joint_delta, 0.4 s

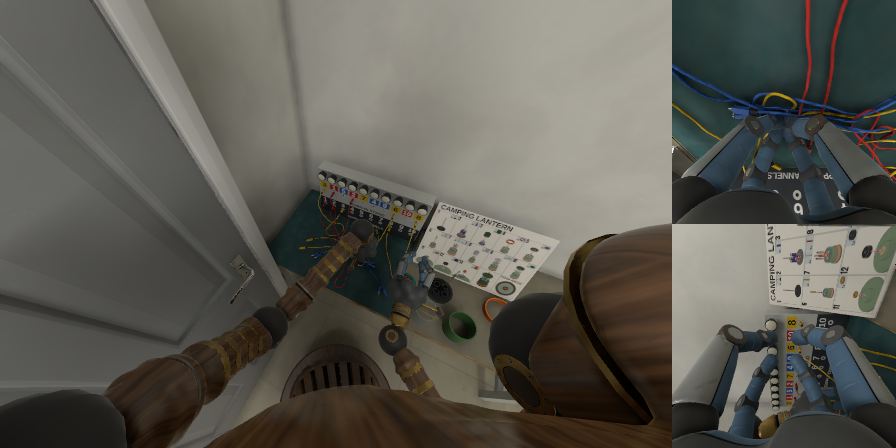R joints -10 -46 -4 123 -103 -51 -29, 405 -364 215, 81 -59 0, 42 57 -71, 36, tips 0 -28 179, 28 0 179, 0 28 179, -27 0 179. L joints -21 22 -33 78 8 -85 -28, 563 -220 23, 17 -13 -98, -13 98 -15, 0, tips 0 9 179, 9 -1 180, 0 -10 180, -9 -1 180. Torso joints 511. Base. Head -10 54. Camera 104 -16 945, 57 -10 -81, -18 -98 0

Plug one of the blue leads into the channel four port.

R500500500500500500500499i500500500m500500500r501500500 L518450495563477480494500t500467474i453500459m500547458r547500459 E500500
